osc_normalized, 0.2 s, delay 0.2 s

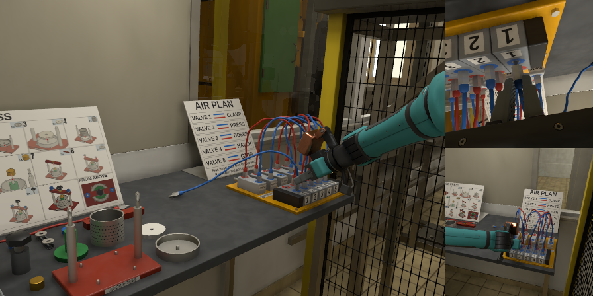R 524 -409 82, 78 -13 -61, 13 99 -4, 12. Base. Camera 70 540 402, 60 -76 -22, -78 -63 4

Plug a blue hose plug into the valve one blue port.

[0.005, -0.002, -0.030, 0.000, 0.000, 0.000, 1.00, 0.000, 0.000, 0.000]
